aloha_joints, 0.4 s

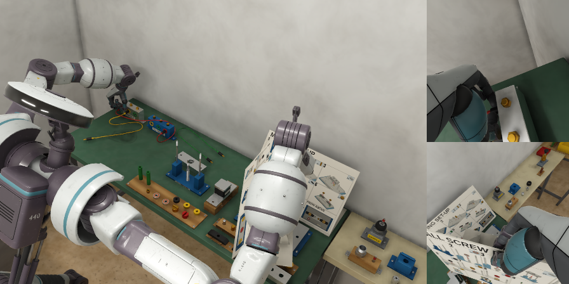R joints 126 97 -59 109 -83 100 -86, 516 -585 1285, 26 61 -75, 38 -78 -50, 0, tips 22 49 153, 30 65 153, 5 67 154. L joints 122 44 -117 63 84 -84 121, 850 498 838, 0 -24 -97, 20 -95 23, 0, tips 17 -45 131, 27 -74 136, 9 -56 79. Torso joints 420. Base. Camera -431 -896 2150, 66 40 -63, 56 -83 6
[2.134, 0.767, -2.042, 1.108, 1.471, -1.458, 2.118, 0.00, 0.017, -0.045, 0.131, 0.027, -0.074, 0.136, 0.009, -0.056, 0.079, 2.191, 1.698, -1.036, 1.894, -1.451, 1.745, -1.508, 0.00, 0.022, 0.049, 0.153, 0.030, 0.065, 0.153, 0.005, 0.067, 0.154, 0.420, 0.000, 0.000, 0.000]

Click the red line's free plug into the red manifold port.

[2.197, 0.820, -2.041, 1.261, 1.423, -1.497, 2.121, 0.12, 0.023, -0.035, 0.133, 0.025, -0.085, 0.135, 0.009, -0.053, 0.090, 2.192, 1.698, -1.034, 1.893, -1.448, 1.747, -1.507, 0.00, 0.026, 0.091, 0.131, 0.029, 0.038, 0.138, 0.007, 0.052, 0.146, 0.421, 0.000, 0.000, 0.000]
